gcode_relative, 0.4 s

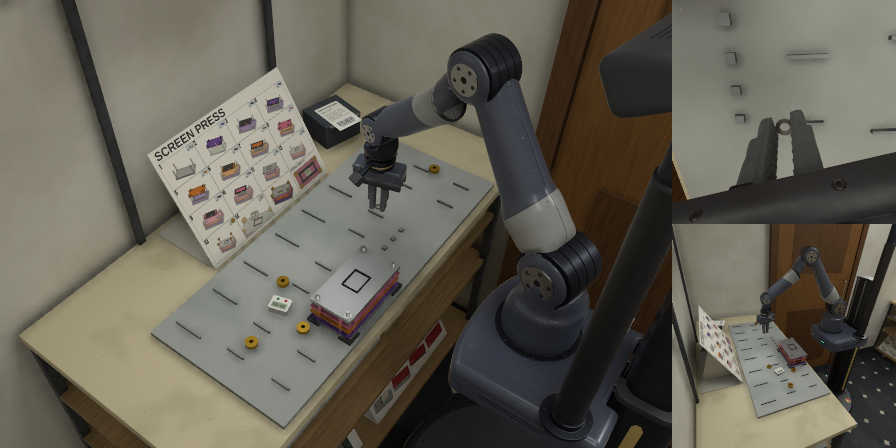R 507 -111 87, 0 -1 -100, 97 25 0, 15. Base. Camera -93 852 1153, 42 -57 -71, -80 -60 -1

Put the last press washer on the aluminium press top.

G91 G1 X-61.0 Y68.4 Z18.5 A0.0 B0.0 C0.0 S12.6
